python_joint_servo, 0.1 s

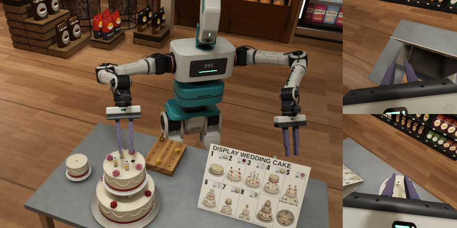R joints 105 71 -83 83 80 -75 19, 602 -506 1155, 62 -7 -78, -12 -99 0, 30. L joints 109 38 -111 86 80 -56 49, 672 209 1048, 58 -6 -81, -9 -100 1, 30. Torso joints 392. Base. Camera 1504 -615 1979, -77 24 -59, 27 96 4
right.servo_j([1.829, 1.239, -1.455, 1.442, 1.399, -1.300, 0.324])
right.gripper.move(0.030)
left.servo_j([1.901, 0.661, -1.937, 1.493, 1.395, -0.975, 0.849])
left.gripper.move(0.030)
torso.move(0.392)
base.move(0.000, 0.000, 0.000)

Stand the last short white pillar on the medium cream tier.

right.servo_j([1.827, 1.241, -1.456, 1.446, 1.396, -1.298, 0.327])
left.servo_j([1.894, 0.708, -1.983, 1.606, 1.391, -0.977, 0.899])
torso.move(0.393)
